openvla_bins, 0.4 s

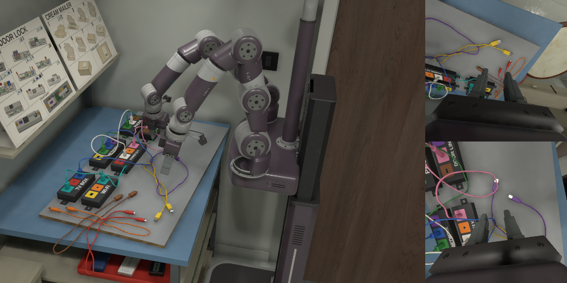R -216 -22 1873, 4 67 74, 94 22 -25, 36. L -154 85 1552, -29 81 50, -9 50 -86, 36. Base. Camera 1074, 6 -86 -51

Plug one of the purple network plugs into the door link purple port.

147 137 131 160 91 100 96 128 128 128 128 128 128 97 128 128 128
